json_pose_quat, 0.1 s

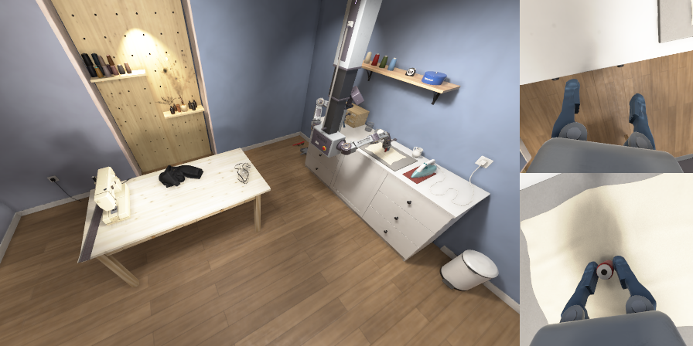R 621 -277 59, 50 0 -87, 0 -100 0, 19. L 382 169 187, 29 -14 -95, -43 -90 0, 72. Base. Camera -1383 -1218 1303, 34 66 -68, 89 -45 0
{"right": {"position": [0.621, -0.277, 0.059], "rotation": [0.001, -0.966, 0.001, -0.259], "gripper": 0.019}, "left": {"position": [0.382, 0.169, 0.187], "rotation": [0.035, 0.963, -0.216, 0.156], "gripper": 0.072}, "base": [0.000, 0.000, 0.000]}

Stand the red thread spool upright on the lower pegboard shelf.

{"right": {"position": [0.614, -0.274, 0.090], "gripper": 0.010}}
